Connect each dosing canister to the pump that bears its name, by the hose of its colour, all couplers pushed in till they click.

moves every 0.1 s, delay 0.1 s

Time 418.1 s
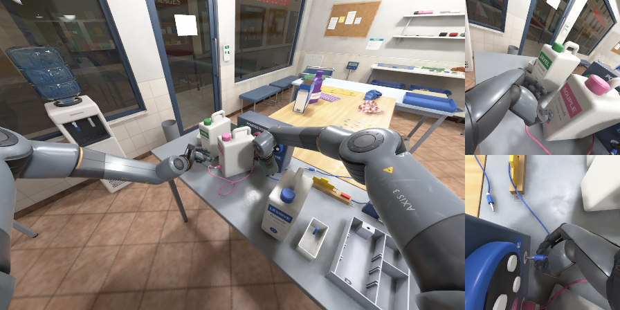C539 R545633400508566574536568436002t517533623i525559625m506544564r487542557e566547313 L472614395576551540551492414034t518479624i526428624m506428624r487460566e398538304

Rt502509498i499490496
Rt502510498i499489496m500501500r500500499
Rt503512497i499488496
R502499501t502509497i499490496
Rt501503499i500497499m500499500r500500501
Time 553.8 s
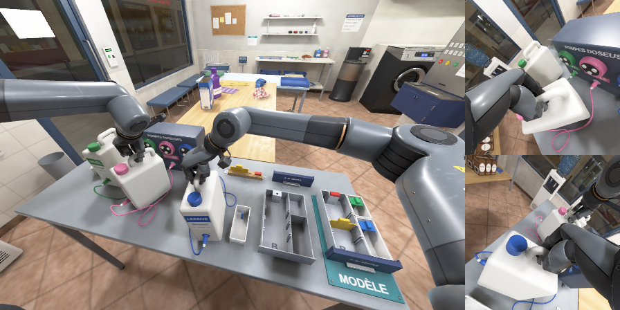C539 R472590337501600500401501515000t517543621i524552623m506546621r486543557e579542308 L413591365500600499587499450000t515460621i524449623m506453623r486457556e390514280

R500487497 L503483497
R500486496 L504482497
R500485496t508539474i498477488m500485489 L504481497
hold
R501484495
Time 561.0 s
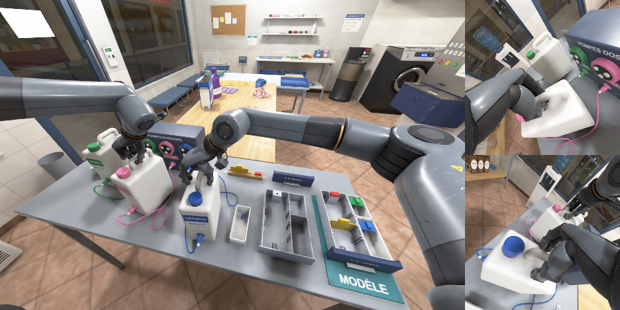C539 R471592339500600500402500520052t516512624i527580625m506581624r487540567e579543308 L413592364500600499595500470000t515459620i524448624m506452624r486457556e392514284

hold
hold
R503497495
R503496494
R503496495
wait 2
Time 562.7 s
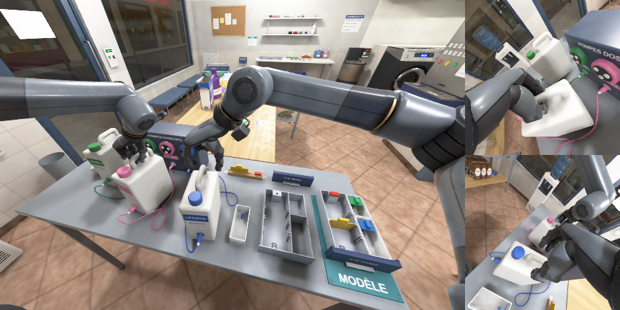C539 R483566328500600501402499520052t516512624i527580625m506581624r487540567e593531299 L413592365500600500595500470015t516469622i525437624m506439624r487458559e392514286

R526498480 L499501499t501517501i501485500m500478498r500501505
R517500487 Lt501510501m500493501r500501505
R508501494 Lt500503500i500498500m500502502r500501504
hold
hold
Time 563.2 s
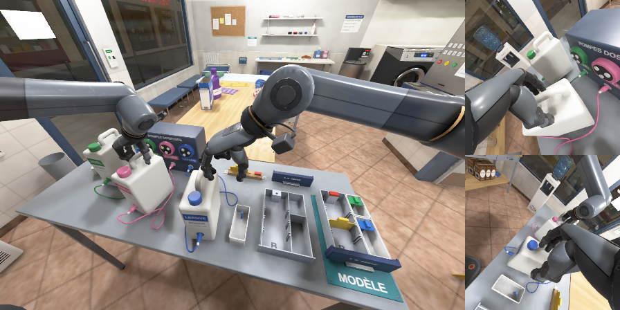C539 R494565321500600501402500520052t516512624i527580625m506581624r487540567e601532293 L413592365500600500595500470054t517488624i527419625m506416624r487459566e392514286

Lm500501500
hold
hold
R500500501
R499500502
R499501502 L500499500
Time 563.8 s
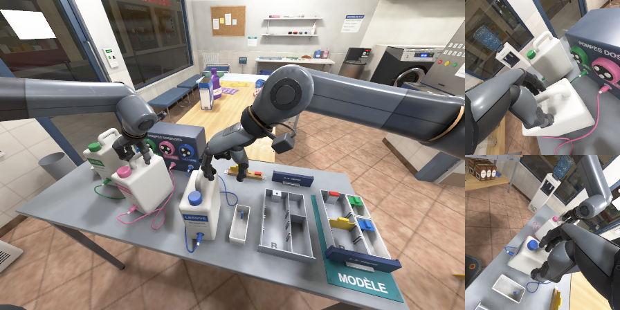C539 R493566321500600500402500520052t516512624i527580625m506581624r487540567e600532293 L413592365500600500595500470052t516487623i527419624m506419625r487459567e392514286

hold
hold
R500499500 L500497500
L500487500
L500474500e500492492
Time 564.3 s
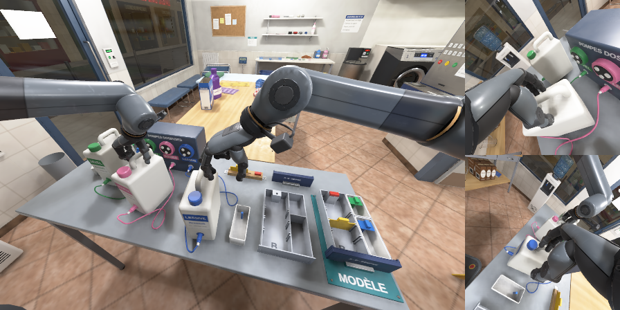C539 R493566321500600500402500520052t516512624i527580625m506581624r487540567e600532293 L413590365500600500595500470052t516487623i527419624m506419625r487459567e392514285

L499461500e500489490
L496455503
L480465515501500500500
L461480529
L451494536
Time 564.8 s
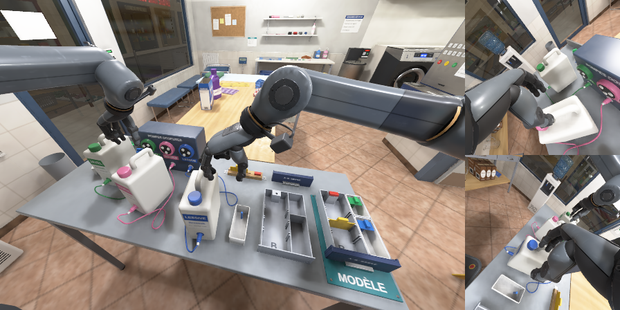C539 R493566321500600500402500520052t516512624i527580625m506581624r487540567e600532294 L406572370500600500596500470052t516487623i527419624m506419625r487459567e391511283

L449504538500499500500
L449505536500498501500
L449501534500498501500
L451497533500498501500
L453494532501498501500
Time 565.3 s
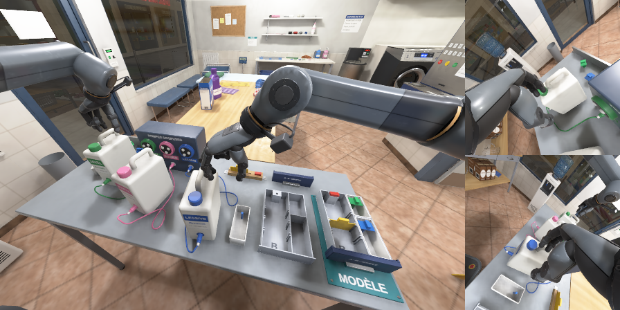C539 R493566321500600500402500520052t516512624i527580625m506581624r487540567e600532293 L376572391500600498596499474052t516487623i527419624m506419625r487459567e398518295

L461496528
L469500523
L476504518
L482511511501499500500
L491510508501500500500e520533517
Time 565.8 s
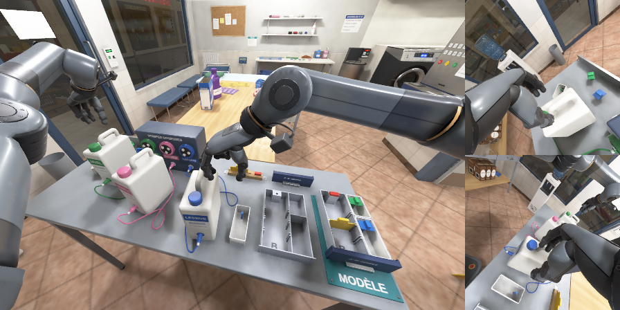C539 R493566321500600500402500520052t516512624i527580625m506581624r487540567e600532293 L360572402501600499597499475052t516487623i527419624m506419625r487459567e411534311

L498504506501501501500e505518505
L500498504e496504497
hold
hold
hold
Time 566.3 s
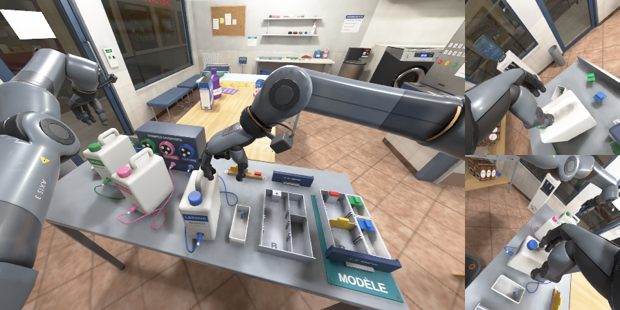C539 R493566321500600500402500520052t516512624i527580625m506581624r487540567e600532293 L359573403500600500597500474052t516487623i527419624m506419625r487459567e412538312

hold
hold
L499514500500499500500
L499526499e495496498
L500530499e492496496
L502527500
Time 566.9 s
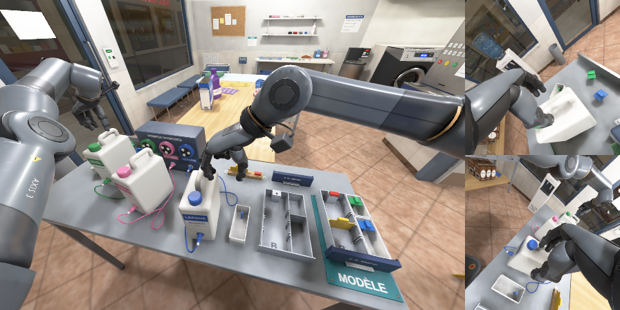C539 R493566321500600500402500520052t516512624i527580625m506581624r487540567e600532293 L359582403500600500597500475052t516487623i527419624m506419625r487459567e410537311

L501522500
L500515499
L501510500
L500506499
hold
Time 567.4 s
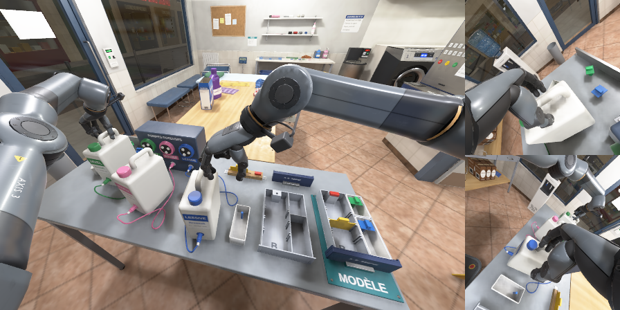C539 R493565321500600500402500520052t516512624i527580625m506581624r487540567e600532293 L359591403500600500597500475052t516487623i527419624m506419625r487459567e408538310

L500500500
hold
hold
Lt500497500i500503500m500503500
Lt500495500i500505500m500505500
Lm500505500
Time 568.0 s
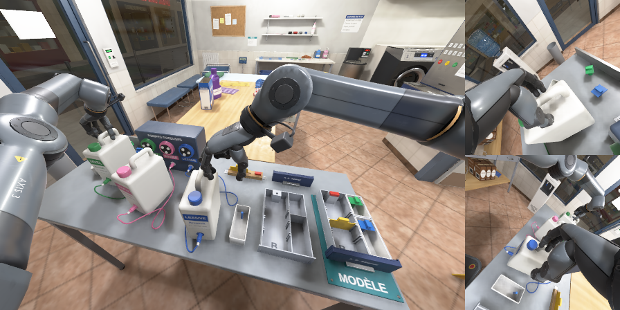C539 R493565321500600500402500520052t516512624i527580625m506581624r487540567e600532293 L359591403500600500597500475051t516487623i527420624m506419625r487459567e408538310

Lt500496500i500505500m500505500
Lt500496500i500505500m500505500
Lm500505500
Lt500497500i500504500m500505500
Lt500496500i500504500m500505500
